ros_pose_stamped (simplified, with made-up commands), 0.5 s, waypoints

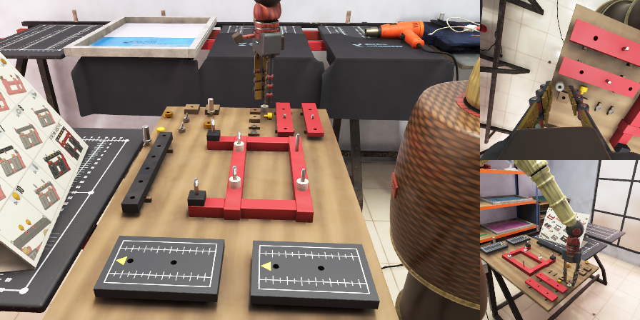R 526 -333 66, 0 0 -100, -50 87 0, 35. Camera 370 729 461, 18 -85 -50, -98 -21 -1
pose: {position: {x: 0.5256, y: -0.3333, z: 0.0664}, orientation: {x: 0.258, y: -0.966, z: -0.001, w: 0.001}}
gripper: {position: 0.0346}

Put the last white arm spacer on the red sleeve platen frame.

pose: {position: {x: 0.5249, y: -0.3336, z: 0.0510}, orientation: {x: 0.258, y: -0.966, z: -0.001, w: 0.001}}
